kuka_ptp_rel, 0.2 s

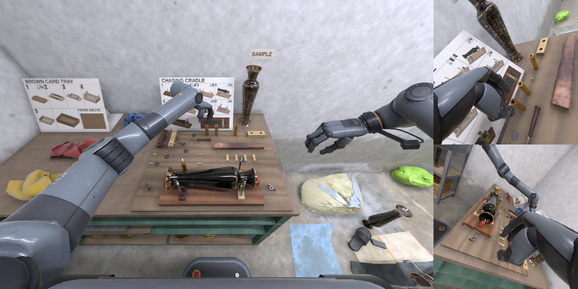R joints 1 85 9 104 133 -79 -66, 462 -352 219, 4 23 -97, 17 96 23, 30, tips 16 24 123, 26 71 124, 6 70 125, -13 40 67. L joints 64 27 -48 60 65 -58 -3, 747 59 124, -2 -2 -100, -77 64 0, 33, tips 17 -22 124, 26 -71 125, 6 -72 125, -13 -40 67. Torso joints 626. Base. Head 0 47. Camera 129 0 601, 68 0 -73, 0 -100 0

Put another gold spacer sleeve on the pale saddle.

R: PTP_REL {A1 -0.17, A2 0.05, A3 0.17, A4 0.12, A5 0.03, A6 0.05, A7 0.03}
R: GRIP(30.0)
L: PTP_REL {A1 -0.63, A2 -1.61, A3 -0.33, A4 -2.99, A5 -0.03, A6 2.33, A7 -1.82}
L: GRIP(33.2)
